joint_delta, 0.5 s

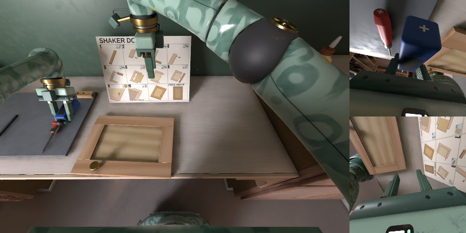R joints 108 -14 -77 40 132 -128 10, 573 77 1017, -1 0 -100, 100 1 -1, 45. L joints 89 45 -88 49 151 -148 -114, 499 449 846, -56 0 -83, 1 -100 0, 42. Torso joints 247. Base. Head 0 53. Camera 180 0 1273, 60 0 -80, 0 -100 0

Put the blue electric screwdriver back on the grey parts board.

R500502500505501500503500 L448464551416407545415490 B500500500
